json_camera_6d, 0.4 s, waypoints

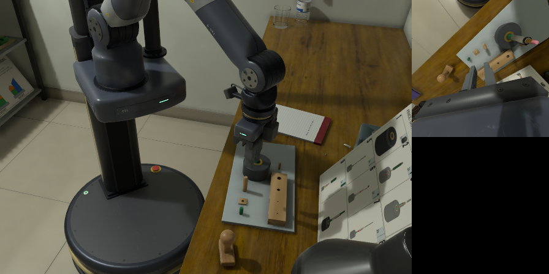R 106 50 869, -1 79 62, 56 -51 65, 19. Base. Camera 716, 1 -79 -61
{"arm": {"position": [0.106, 0.050, 0.869], "rotation": [-0.826, -0.352, 0.439, 0.563, -0.507, 0.653], "gripper": 0.019}, "base": [0.000, 0.000, 0.000]}

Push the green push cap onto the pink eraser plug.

{"arm": {"position": [0.089, 0.146, 0.883], "rotation": [-0.586, -0.495, 0.641, 0.810, -0.354, 0.467], "gripper": 0.019}, "base": [0.000, 0.000, 0.000]}
